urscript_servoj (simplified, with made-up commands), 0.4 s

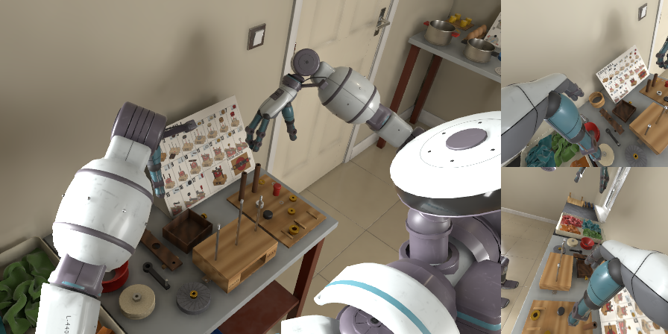R joints 73 51 -33 94 101 -94 -33, 671 -292 1097, -22 7 -97, 31 95 0, 119, tips 21 -12 153, 30 128 154, 6 128 155. L joints 97 55 -53 117 75 -84 43, 671 181 1238, -4 -14 -99, -96 27 0, 119, tips 21 14 152, 30 -130 154, 6 -130 154. Torso joints 495. Base. Camera -22 675 1992, 47 -59 -65, -72 -69 11
right: servoj([1.2828, 0.8897, -0.5831, 1.6321, 1.7613, -1.6440, -0.5719])
right: rq_move(0)
right: set_thumb([0.021, -0.012, 0.153])
right: set_index([0.030, 0.128, 0.154])
right: set_middle([0.006, 0.128, 0.155])
left: servoj([1.6986, 0.9633, -0.9205, 2.0379, 1.3099, -1.4639, 0.7581])
left: rq_move(0)
left: set_thumb([0.021, 0.014, 0.152])
left: set_index([0.030, -0.130, 0.154])
left: set_middle([0.006, -0.130, 0.154])
set_torso([0.495])
set_base([0.000, 0.000, 0.0000])

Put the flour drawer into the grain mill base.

right: servoj([1.3251, 0.7663, -0.6584, 1.5226, 1.7451, -1.7541, -0.8449])
right: set_thumb([0.021, -0.012, 0.152])
left: servoj([1.5022, 1.0371, -0.9219, 2.0780, 1.3285, -1.2496, 0.6252])
set_base([0.000, 0.000, -0.0001])
